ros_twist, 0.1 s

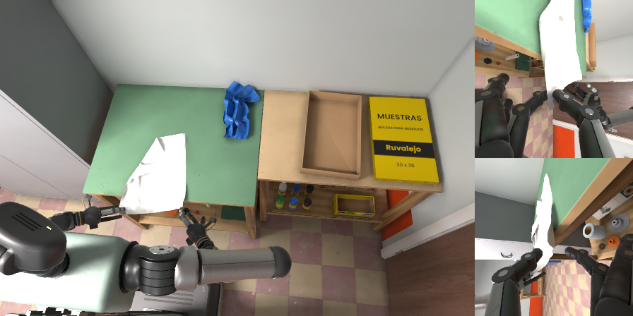R 342 -159 817, 74 62 -27, 1 -41 -91, 36, tips 0 -28 145, 23 102 130, 0 26 146, -23 101 130. L 333 126 827, 43 -78 -45, -8 -53 85, 0, tips 0 7 146, 23 -78 145, 0 -8 149, -23 -78 145. Base. Camera 2 -504 2150, 42 10 -90, 10 -99 -6

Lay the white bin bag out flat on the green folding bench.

right_twist: {linear: {x: 0.056, y: 0.042, z: -0.003}, angular: {x: -0.50, y: 0.01, z: 0.03}}
right_gripper: {position: 0.036}
right_thumb: {thumb_x: 0.000, thumb_y: 0.000, thumb_z: 0.000}
right_index: {index_x: 0.000, index_y: 0.000, index_z: 0.000}
right_middle: {middle_x: 0.000, middle_y: 0.000, middle_z: 0.000}
right_ring: {ring_x: 0.000, ring_y: 0.000, ring_z: 0.000}
left_twist: {linear: {x: 0.000, y: 0.000, z: 0.000}, angular: {x: 0.00, y: 0.00, z: 0.00}}
left_gripper: {position: 0.000}
left_thumb: {thumb_x: 0.000, thumb_y: 0.000, thumb_z: 0.000}
left_index: {index_x: 0.000, index_y: 0.000, index_z: 0.000}
left_middle: {middle_x: 0.000, middle_y: 0.000, middle_z: 0.000}
left_ring: {ring_x: 0.000, ring_y: 0.000, ring_z: 0.000}
cmd_vel: {linear: {x: 0.000, y: 0.000}, angular: {z: 0.00}}
